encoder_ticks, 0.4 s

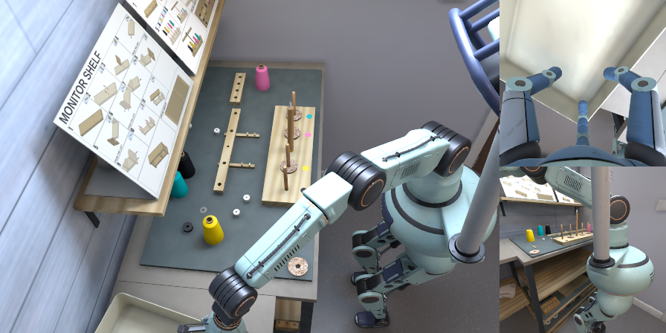R joints -43 54 46 -6 58 151, 541 505 996, 21 19 -96, -27 -93 -25, 72, tips 0 -44 147, 37 22 146, -38 22 147. Torso joints 283. Base. Camera 374 771 2053, 10 -61 -79, -100 -6 -8
1561,2659,2567,1983,2713,3771,72,0,-44,147,37,22,146,-38,22,147,283,0,0,2048

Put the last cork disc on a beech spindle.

1562,2666,2573,1982,2695,3771,72,0,-44,146,38,22,146,-37,22,147,283,0,0,2048
